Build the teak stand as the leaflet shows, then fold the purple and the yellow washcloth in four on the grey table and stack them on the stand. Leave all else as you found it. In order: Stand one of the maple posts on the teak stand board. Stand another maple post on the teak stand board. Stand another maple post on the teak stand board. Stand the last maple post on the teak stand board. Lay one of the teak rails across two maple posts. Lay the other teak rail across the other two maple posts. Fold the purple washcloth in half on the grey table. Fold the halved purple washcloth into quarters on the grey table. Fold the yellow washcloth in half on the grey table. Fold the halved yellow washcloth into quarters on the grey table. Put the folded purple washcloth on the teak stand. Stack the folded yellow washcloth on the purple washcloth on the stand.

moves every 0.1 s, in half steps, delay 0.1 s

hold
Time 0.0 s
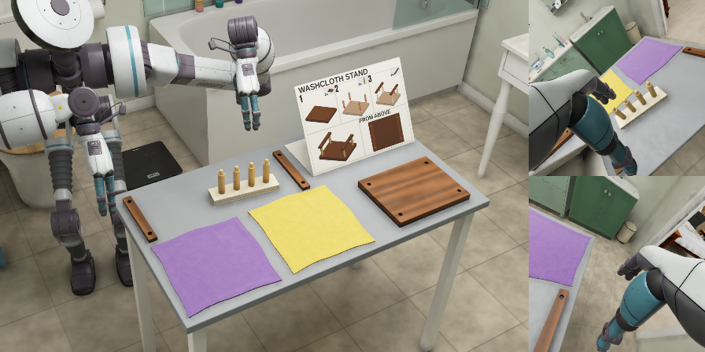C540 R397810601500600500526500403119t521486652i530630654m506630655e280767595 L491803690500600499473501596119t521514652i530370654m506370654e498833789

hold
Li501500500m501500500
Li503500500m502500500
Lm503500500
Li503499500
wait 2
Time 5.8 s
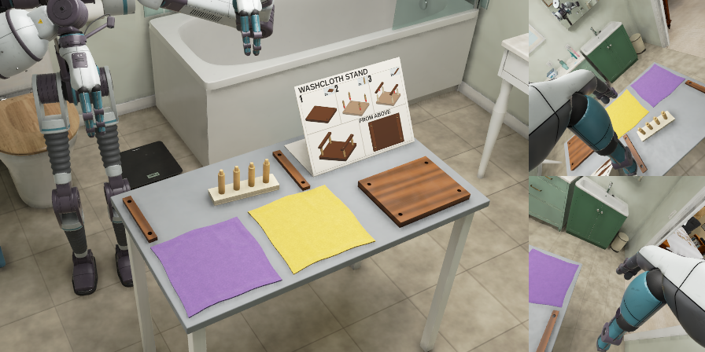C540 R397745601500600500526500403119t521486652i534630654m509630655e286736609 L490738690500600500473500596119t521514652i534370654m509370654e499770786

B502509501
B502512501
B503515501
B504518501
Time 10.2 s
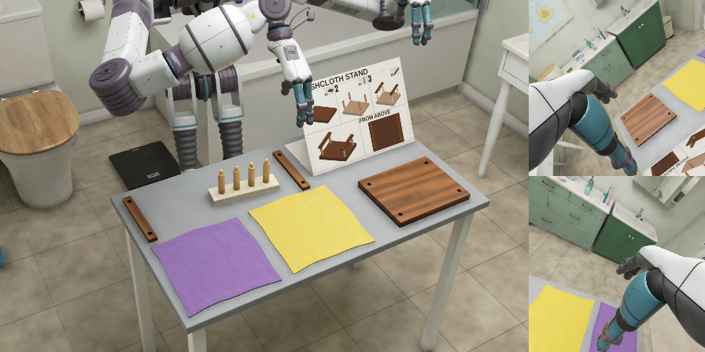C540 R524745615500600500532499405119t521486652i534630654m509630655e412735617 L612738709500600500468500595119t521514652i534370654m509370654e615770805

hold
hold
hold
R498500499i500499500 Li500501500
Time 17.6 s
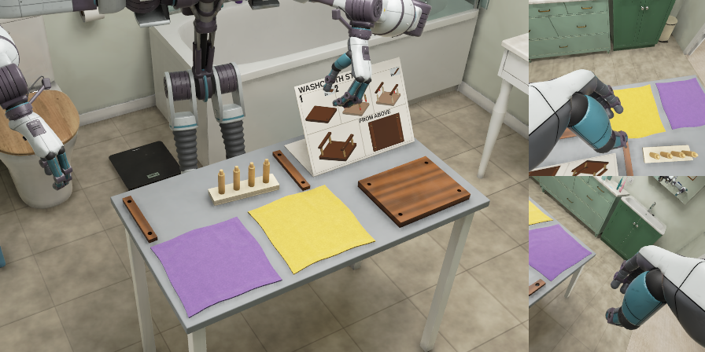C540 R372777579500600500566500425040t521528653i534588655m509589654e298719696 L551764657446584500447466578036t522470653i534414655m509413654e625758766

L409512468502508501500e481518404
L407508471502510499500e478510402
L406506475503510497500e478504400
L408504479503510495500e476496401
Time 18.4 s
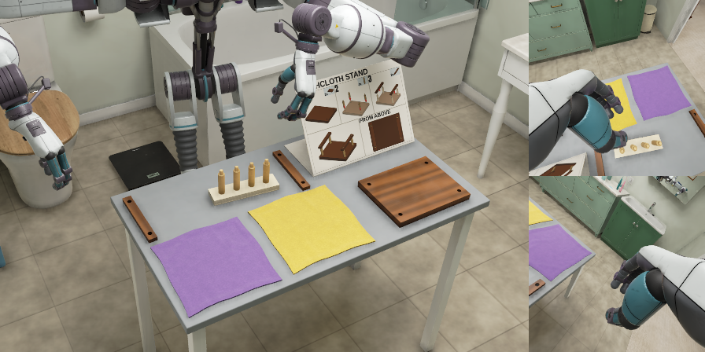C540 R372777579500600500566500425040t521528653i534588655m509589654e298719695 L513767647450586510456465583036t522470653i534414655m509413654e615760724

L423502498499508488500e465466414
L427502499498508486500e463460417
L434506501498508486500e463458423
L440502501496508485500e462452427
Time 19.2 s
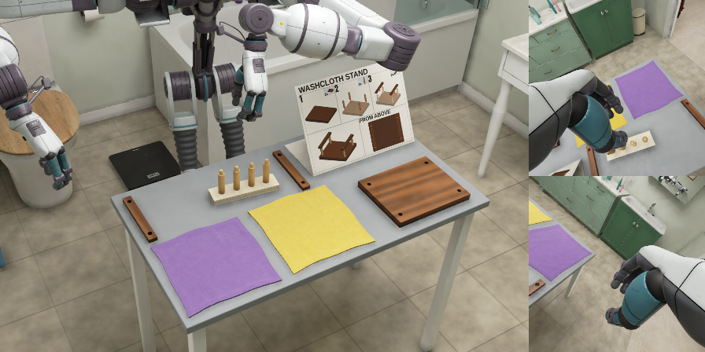C540 R371777579500600500566500425040t521528653i534588655m509589654e297719696 L485769648470595511460477589036t522470653i534414655m509413654e600743692

L466506505494504485500e463450454
L470508506496504485500e464454458
L476504504494504485500e465454462
L481506505494504487500e469458469
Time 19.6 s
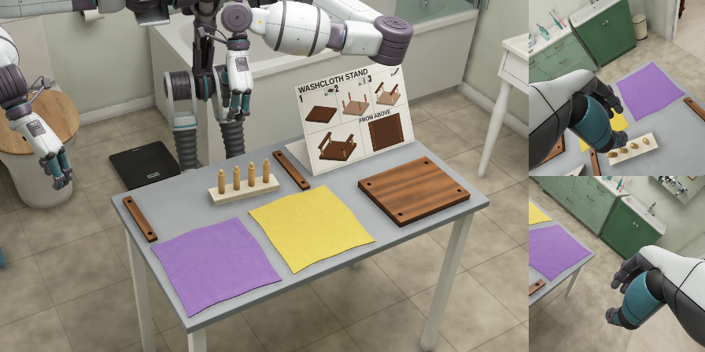C540 R371777579500600500566500425040t521528653i534588655m509589654e298719696 L479771649482598508460486591036t522470653i534414655m509413654e592732682

L483506505494502487500e469460471
L486504504494502487500e471460475
L488506503495502489500e474466480
L492506502496502491500e479472483
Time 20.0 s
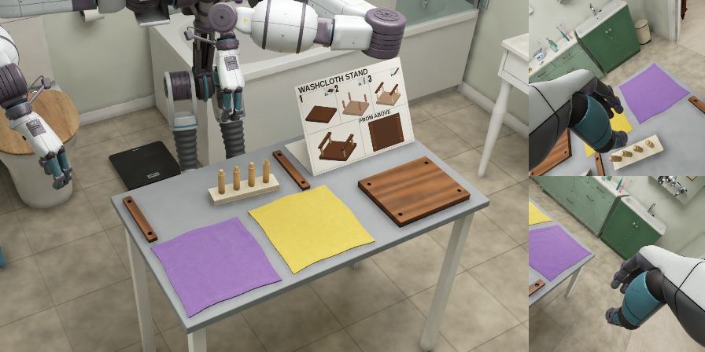C540 R371777579500600500566500425040t521528653i534588655m509589654e297719696 L475772650492600504461493592036t522470653i534414655m509413654e585724675

L492502500496502493500e479474485
L494504502498502492500e484482488
Le488482493
L498502501497500497500
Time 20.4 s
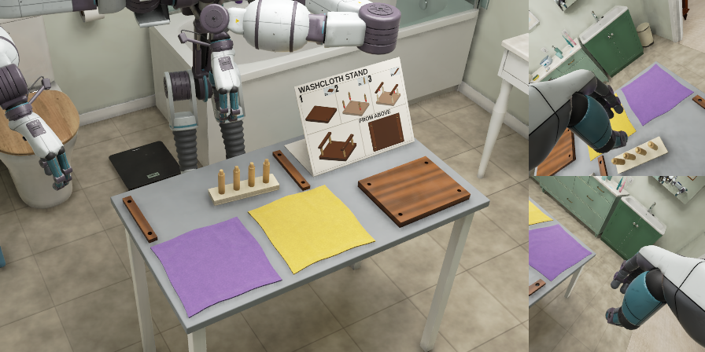C540 R372777579500600500566500425040t521528653i534588655m509589654e298719696 L474773650498600501462498593036t522470653i534414655m509413654e581719672

hold
L500498500499500498500
hold
hold
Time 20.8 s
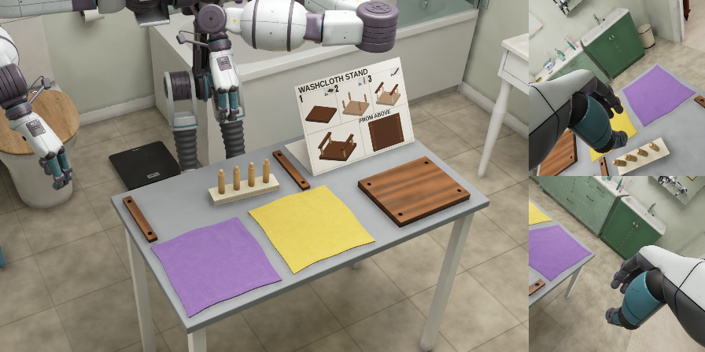C540 R371777579500600500566500425040t521528653i534588655m509589654e297719696 L474774650500600500462500593036t522470653i534414655m509413654e580717671

L500498500
L507486496e508464508
L518472491e518430520
L537472484e535412538
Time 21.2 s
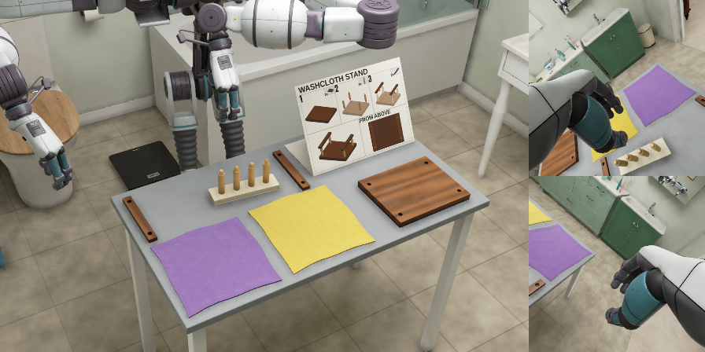C540 R371777579500600500566500425040t521528653i534588655m509589654e297719696 L475772649500600500462500593036t522470653i534414655m509413654e580715672

L552490478e550438549
L555524475e551490542
L548556477e541532529
L526584487e521554509
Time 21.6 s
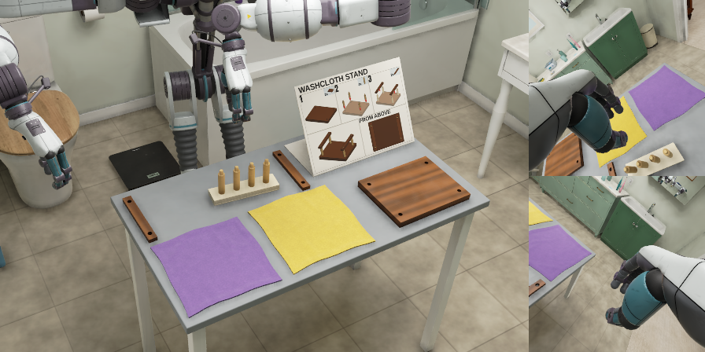C540 R371777580500600500566500425040t521528653i534588655m509589654e297719696 L485773645500600501463500593036t522470653i534414655m509413654e588703680

L503594497498500501500e500560492
L479600508e479564475
L465600517e464568464
L456592520e452564459
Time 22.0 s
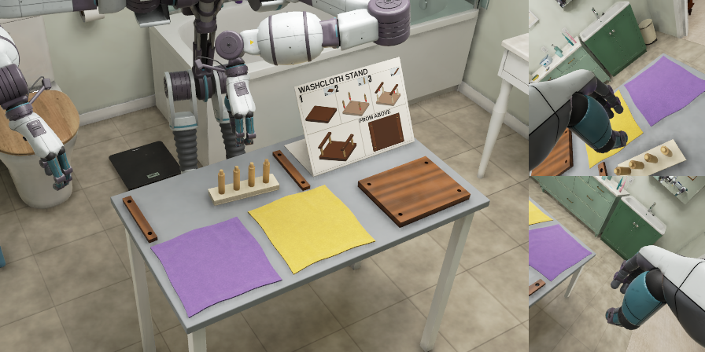C540 R372777579500600500566500425040t521528653i534588655m509589654e298719695 L484793645500600500463500593036t522470653i534414655m509413654e589715679

L454590522e449566462
L460586519e452564469
L469580516e461558477
L482564511
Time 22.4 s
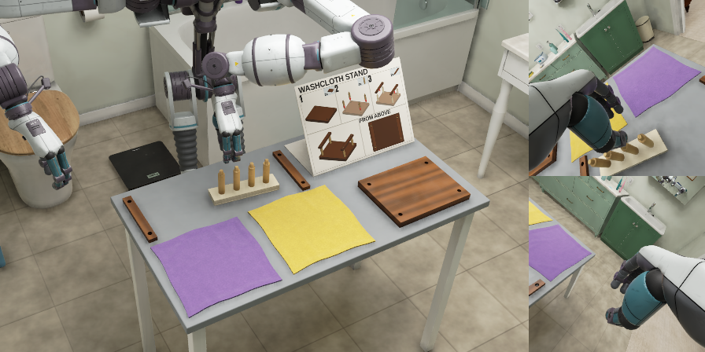C540 R371777579500600500566500425040t521528653i534588655m509589654e297719696 L476811649500600500462500593036t522470653i534414655m509413654e579729671

L491542504
L498520501
hold
hold
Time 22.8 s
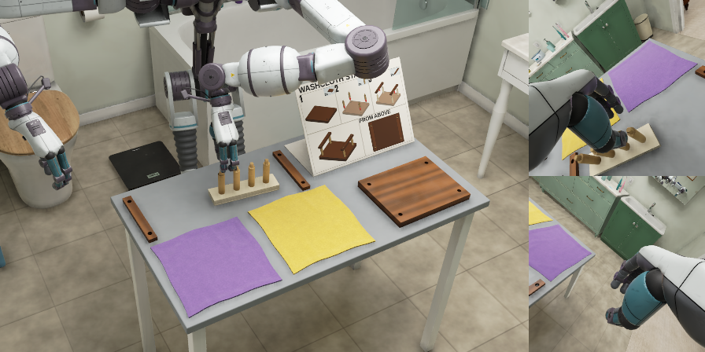C540 R372777579500600500566500425040t521528653i534588655m509589654e297719696 L474819650500600500462500593036t522470653i534414655m509413654e576736670

L500500500
L500504500t500499500i500502500m500502500
L495516503t500498500m500501500
L491532504t500494499i500505499m500503499
L491550504t500501500i500501499m501500500e482528494
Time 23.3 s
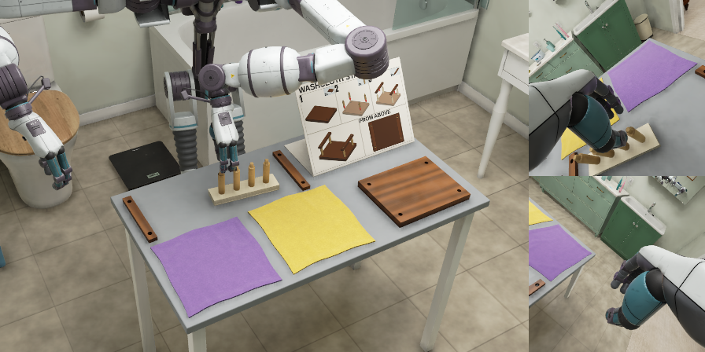C540 R371777579500600500566500425040t521528653i534588655m509589654e297719696 L473820650500600500462500593034t522469653i534415655m509415654e576737670

L495558503t500496499i500502499m500502499e485530498
L498550501t500501500i500498500m500501500e490528501
L501540502e494524502
L502520499m500500501e496512501
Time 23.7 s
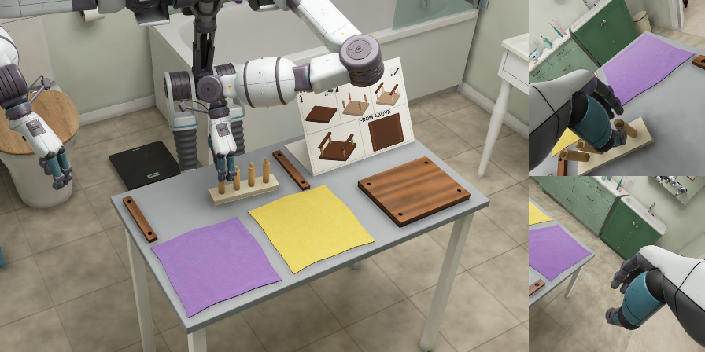C540 R371777579500600500566500425040t521528653i534588655m509589654e297719696 L472831651500600500462500593029t522466652i534418654m509416654e573743669

Lt500501501e499504502
L500500500
Lm500502500
Lt500496500i500504500m500505500
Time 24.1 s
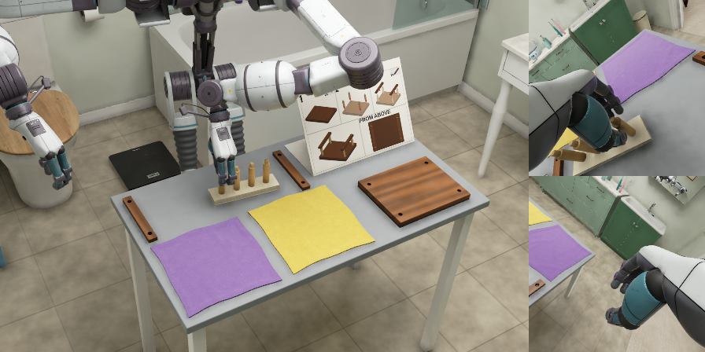C540 R372777579500600500566500425040t521528653i534588655m509589654e297719696 L472833651499600500462500593031t521468653i534416654m509416655e573745669

Lt500494500m500505500
Lm500505500
Lt500495500i500504500m500505500
Lt500495500i500504500m500505500
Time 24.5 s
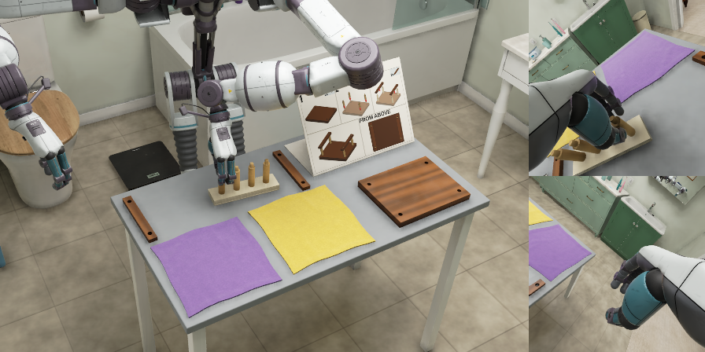C540 R371777579500600500566500425040t521528653i534588655m509589654e297719696 L472833651499600500462500593022t522463653i534420654m509421655e573745669

Li500504500m500505500
Lt500495500i500504500m500505500
Lt500500499i500499500m500506500
Lt500497499i500501500m500501499
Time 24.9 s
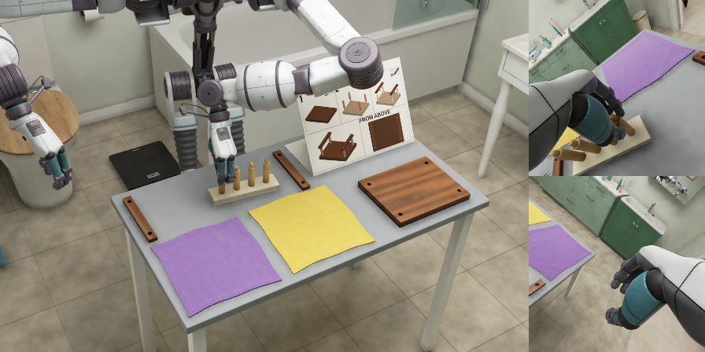C540 R371777579500600500566500425040t521528653i534588655m509589654e297719696 L472833651499600500463500593013t522459654i534424655m509427655e573745669

Lt500491497i499503499m500502498
Lt501488497i499506498m500502498
Lt501490497
hold
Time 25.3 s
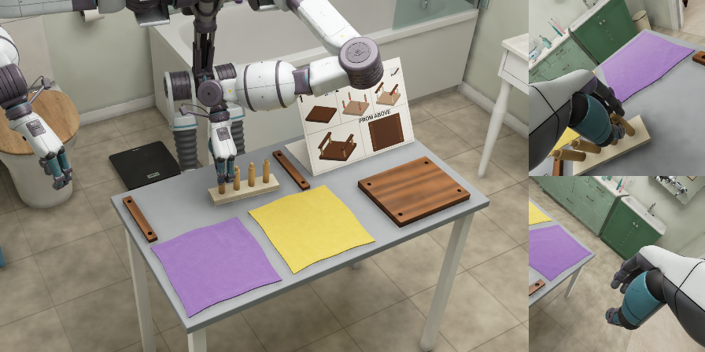C540 R371777579500600500566500425040t521528653i534588655m509589654e297719696 L472833651499600500462500593010t521457653i534423655m509429654e573745669

Lm500503499
Li499507498
Lt502491498
L500498500
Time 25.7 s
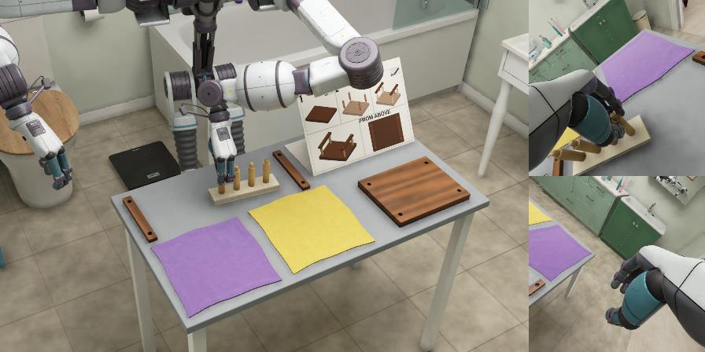C540 R371777579500600500566500425040t521528653i534588655m509589654e297719696 L472833651499600500462500593010t521457652i534423654m509429654e573745669

L500484500
L499470498t501490497i498508498
L505464495t501489497m500503499
L513466488
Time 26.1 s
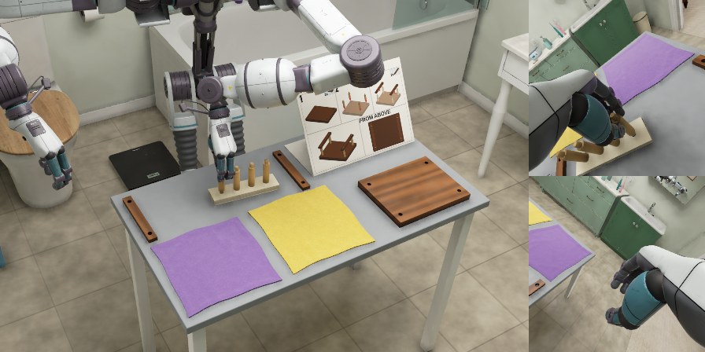C540 R371777579500600500566500425040t521528653i534588655m509589654e297719696 L472829651499600500463500593009t521457653i534423655m509430654e573743669

L530462473t502489497e530458513
L549458458e545446523
L568456445500502500500t502488496i499509497m499504498e564442539
L581458445e574446551
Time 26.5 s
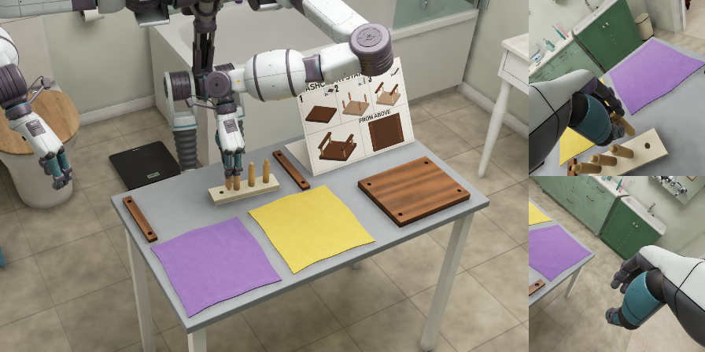C540 R371777579500600500566500425040t521528653i534588655m509589654e297719696 L480821644500600500463500593009t521456653i534423655m509430654e579735672

L590460451500504500500e579448562
L597466460m500503499e579456570
L605476474500504500500e582464582
L608486486e581472588
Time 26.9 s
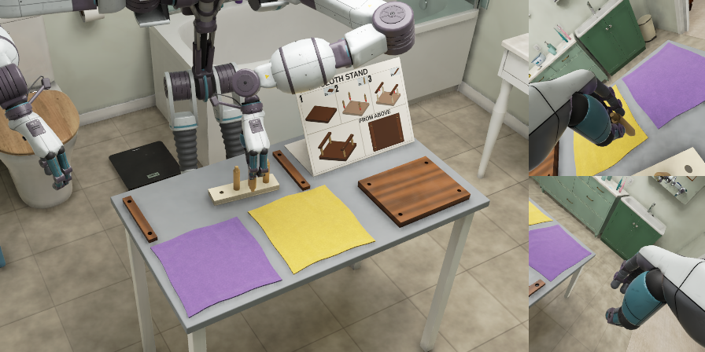C540 R371777579500600500566500425040t521528653i534588655m509589654e297719696 L499814634500600500465500594008t521456653i534423655m508431653e595725684

L611492497498504501500e578478597
L612498508e575484604
L612502516500504500500e568488608
L609506521500504500500i498510497m500502499e563494612
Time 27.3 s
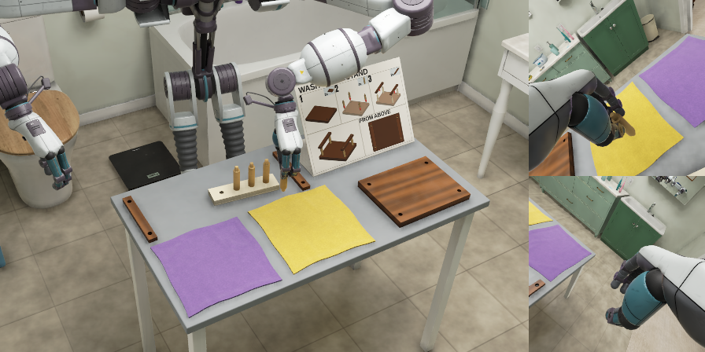C540 R372777579500600500566500425040t521528653i534588655m509589654e297719696 L522813634500600500467500595008t521456653i534423655m508431653e611720704

L608508523500504500500e555496614
L608510523500504500500e549496613
L608512525500504500500e540500611
L608512525500504500500e537504614
